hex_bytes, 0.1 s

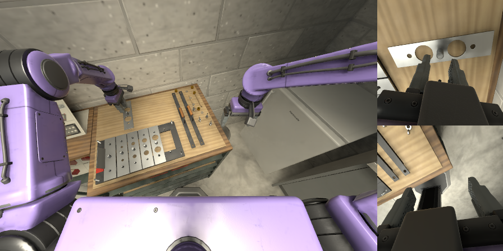R 195 433 288, 0 100 0, 100 0 0, 94. L -374 558 469, 0 100 1, 3 -1 100, 34. Base. Head 0 58. Camera 631, 0 85 53, 100 0 0

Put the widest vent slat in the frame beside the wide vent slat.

800800800800800800000800800842800800800A29800800800800800
